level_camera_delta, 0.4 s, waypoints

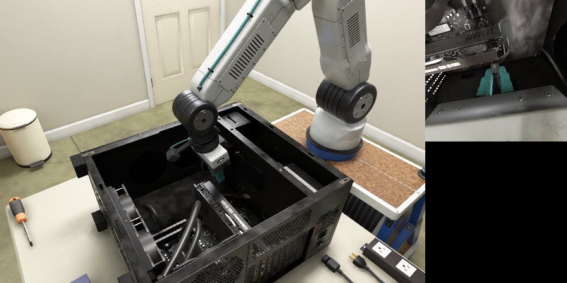R 9 551 592, 22 96 14, -54 0 84, 17. Camera 721, 0 60 80, 100 1 0

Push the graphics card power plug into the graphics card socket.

R494502495500500500494
